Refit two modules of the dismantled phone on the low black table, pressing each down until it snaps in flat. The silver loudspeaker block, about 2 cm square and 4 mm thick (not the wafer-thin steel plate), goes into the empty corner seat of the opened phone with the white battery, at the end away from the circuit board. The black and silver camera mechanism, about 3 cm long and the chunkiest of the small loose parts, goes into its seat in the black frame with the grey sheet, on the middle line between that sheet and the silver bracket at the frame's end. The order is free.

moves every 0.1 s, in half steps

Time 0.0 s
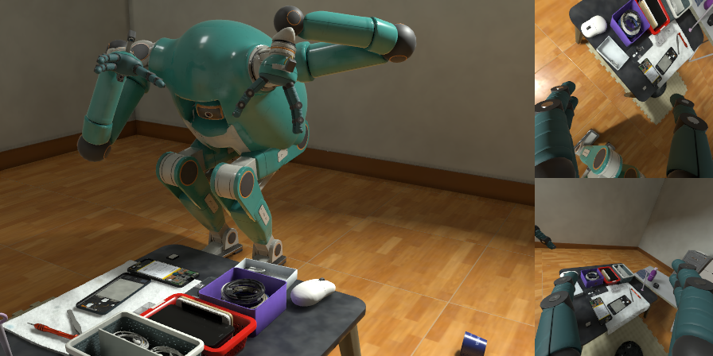C518 R419546595532511406412467466126t500425646i512574647m488574647e374608665 L501569579480591463407471479126t500575645i512426647m488426647e581530625

hold
R500504500e524514496 L500504500e500538481
R500512500e559532495 L502512499e493592454
R499518498e575540496 L501516497e484614440
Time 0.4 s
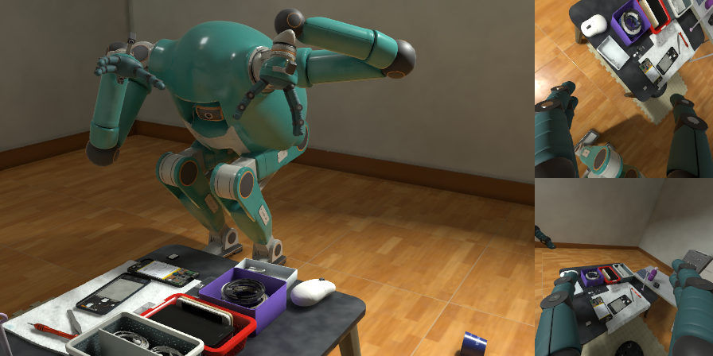C518 R419548595532511406412467466126t500425646i512574647m488574647e380611664 L501571579479591464407470479126t500575645i512426647m488426647e581539621

R500516500e571532500 L499514498e476604440
R500510500e551518500 Le477568457
Re523506501
hold
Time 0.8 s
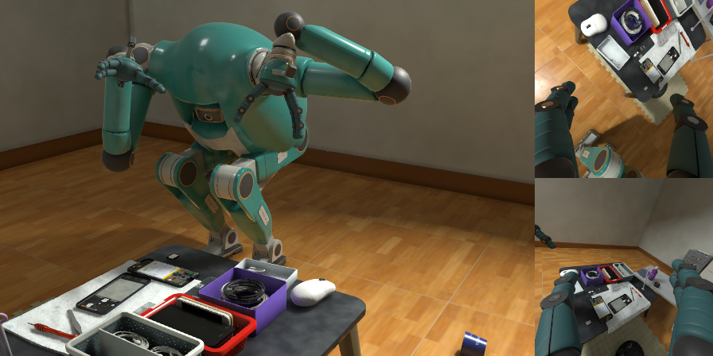C518 R419549595532511406412466466126t500425646i512574647m488574647e390616664 L501572579479591464407471479126t500575645i512426647m488426647e577555612

hold
hold
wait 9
L499502484495504497500t500492500i500509500m500509500
L497504465491508497500t500488500i500512500m500512500
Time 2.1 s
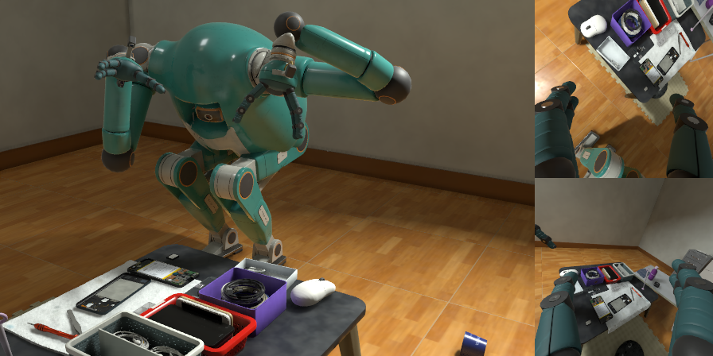C518 R419549595532511406412466466126t500425646i512574647m488574647e390616664 L501572577480590463406471481126t500573646i512429647m488429647e577554612

L494510451489510497500t500489500i500511500m500511500
L491516440486514496500t500492500i500511500m500511500
L490530430482518496500t500493500i500511500m500511500
L486546427479522494500t500494500i500511500m500511500
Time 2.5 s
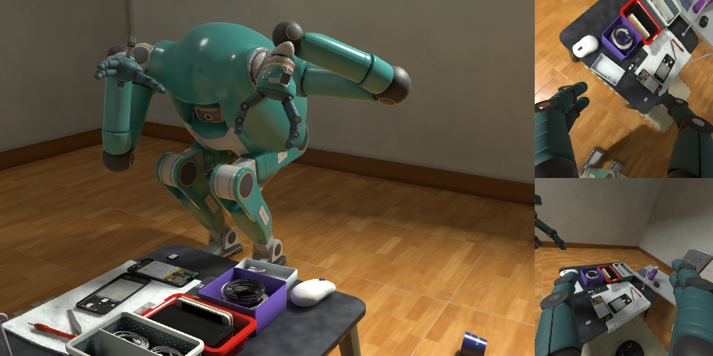C518 R419549595532511406412467466126t500425646i512574647m488574647e390616664 L499576564478587456404472494098t500560646i512444647m488444647e577555611

L485564435477524493500t500494500i500511500m500511500
L485578448475524494500t500493499i500511496m500511496
L485588461475524494500t500492500i500511492m500511492
L482594472475524494500t500492500i500513485m500513485
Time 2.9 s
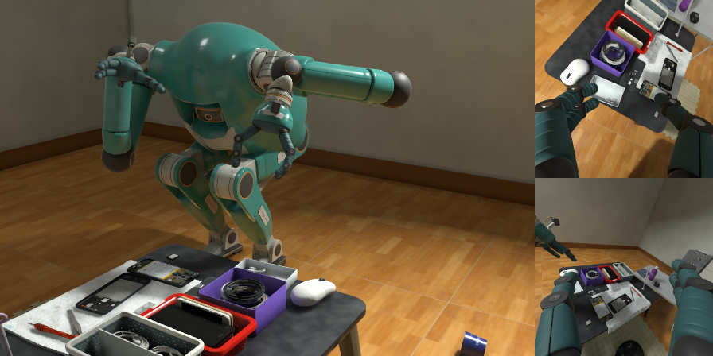C518 R419549595532511406412466466126t500425646i512574647m488574647e390616664 L496593551474579445403479515075t500551646i512459643m488459643e578557613

L479596488477524493500t500491497i500512488m500512488
L474596504479524494500t500491493i500510492m500510492
L464590518483526493500t500491489i500510497m500510497e491504486
L454580528488526489500t500488487i500506499m500506499e477496463
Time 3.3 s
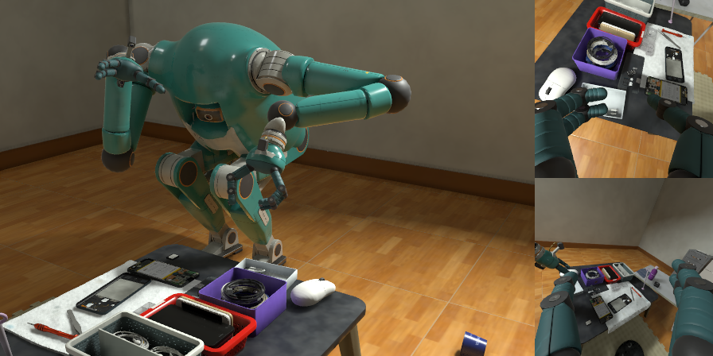C518 R419549595532511406412466466126t500425646i512574647m488574647e390616664 L489613551467572439407489536048t500539639i512473631m488473631e577560613

L446568535496522487500t500490491i500505500m500505500
L441554538504520486500t500492495
L451536535508514485500t500494498
L466520530510508486500t500495500e452468444
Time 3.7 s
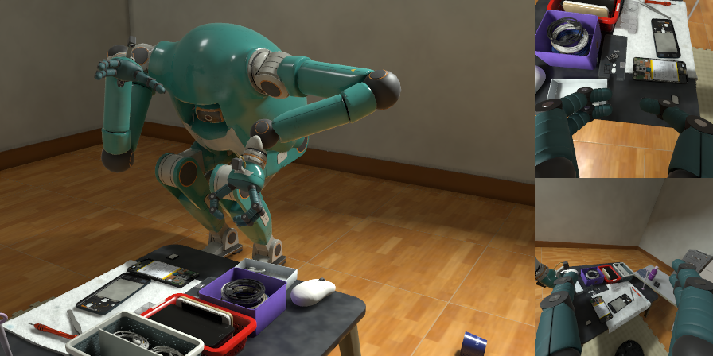C518 R419549595532511406412467466126t500425646i512574647m488574647e390616664 L478625558466575443413497549033t500528630i512478631m488478631e566554598

L473512528513506487500t500496500e469510468
L473512526513504489500t500497500e481550481
L465514528519504487500e471586482
L456514531524504484500
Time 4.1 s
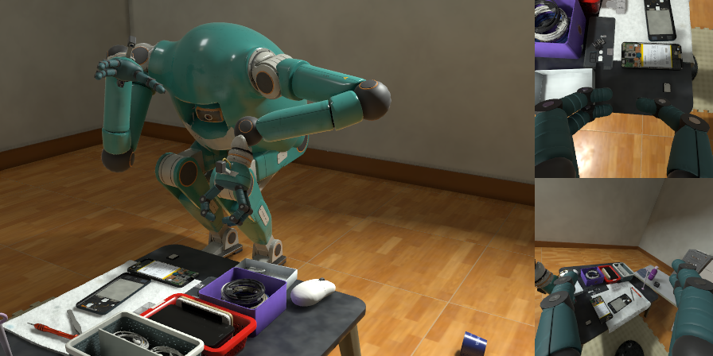C518 R419549595532511406412466466126t500425646i512574647m488574647e390616664 L471628565472584453415501552028t500523629i512478631m488478631e560563592

L449518523528502482500
L446522507530500482500
L443524500530500482500
L442524498530502482500e403542462
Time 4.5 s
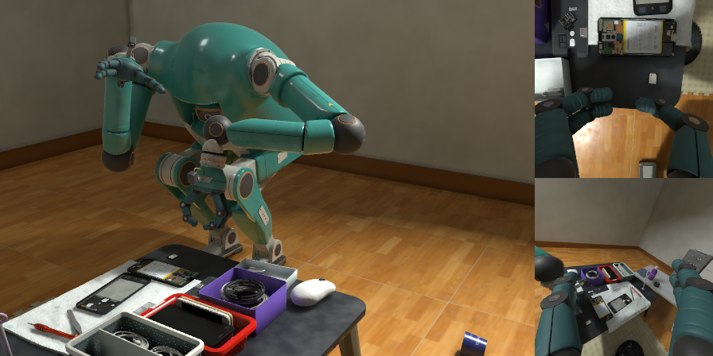C518 R419549595532511406412467466126t500425646i512574647m488574647e390616664 L459634569484595474416501554028t500523629i512478631m488478631e543581584

L444524497528502482500
L451520497524500484500
L460518499521500487500
L468514498516500491500
